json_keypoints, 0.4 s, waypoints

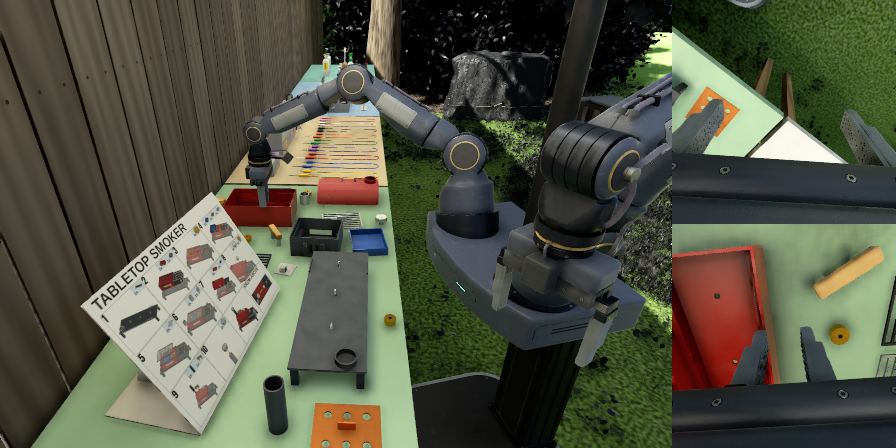R 566 -483 106, 0 0 -100, 28 96 0, 30. L 273 389 299, 0 0 -100, -34 94 0, 110. Base. Camera 618 729 675, -20 -85 -48, -97 23 -1
{"right": {"points": [565.7, -483.5, 225.5, 558.8, -507.4, 105.5, 573.0, -459.5, 105.6]}, "left": {"points": [272.4, 388.7, 418.7, 250.8, 450.0, 298.7, 294.4, 327.6, 298.7]}, "base": [0.0, 0.0, 0.000]}

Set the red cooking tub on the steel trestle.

{"right": {"points": [586.3, -508.8, 233.6, 579.4, -532.6, 113.6, 593.6, -484.7, 113.6]}, "left": {"points": [272.2, 388.8, 418.7, 250.7, 450.1, 298.7, 294.3, 327.6, 298.8]}, "base": [0.0, 0.1, 0.000]}
